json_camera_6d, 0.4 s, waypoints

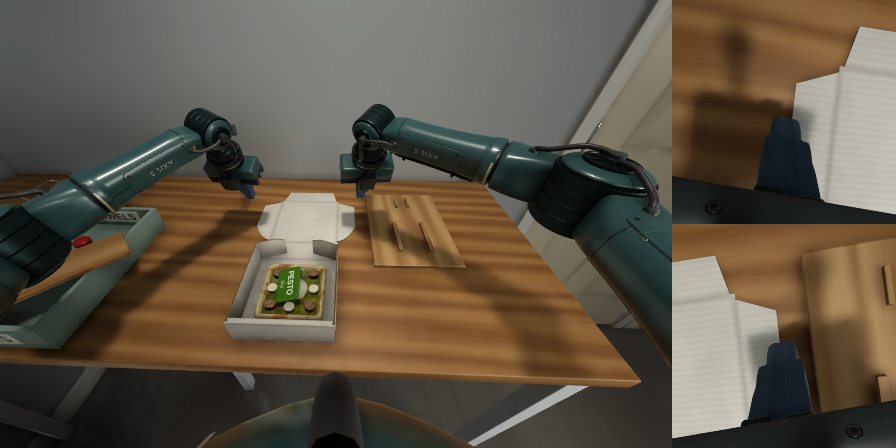R 62 -80 627, -3 44 90, 100 -4 5, 0. L -221 -79 638, 5 45 89, 99 8 -10, 0. Base. Head 0 40. Camera 1327, 0 -77 -64
{"right": {"position": [0.062, -0.080, 0.627], "rotation": [-0.057, -0.899, 0.434, 0.998, -0.040, 0.049], "gripper": 0.000}, "left": {"position": [-0.221, -0.079, 0.638], "rotation": [0.119, -0.891, 0.439, 0.992, 0.085, -0.098], "gripper": 0.000}, "base": [0.000, 0.000, 0.000], "head": [-0.002, 0.699]}

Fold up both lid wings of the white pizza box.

{"right": {"position": [0.063, -0.065, 0.631], "rotation": [-0.072, -0.855, 0.513, 0.997, -0.050, 0.057], "gripper": 0.000}, "left": {"position": [-0.223, -0.067, 0.643], "rotation": [0.132, -0.847, 0.515, 0.990, 0.091, -0.104], "gripper": 0.000}, "base": [0.000, 0.000, 0.000], "head": [-0.003, 0.699]}
